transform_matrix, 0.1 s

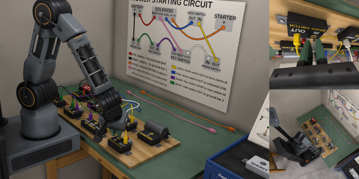R 264 -237 928, 42 24 -88, -51 86 0, 12. Base. Camera -314 -972 1448, 62 70 -35, 76 -65 4
matrix: -0.756 -0.506 0.415 0.264 -0.444 0.863 0.243 -0.237 -0.481 -0.001 -0.877 0.928; gripper: 0.012
base: 0.000 0.000 0.000

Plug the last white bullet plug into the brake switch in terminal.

matrix: -0.757 -0.505 0.415 0.264 -0.444 0.863 0.240 -0.237 -0.480 -0.002 -0.877 0.922; gripper: 0.000
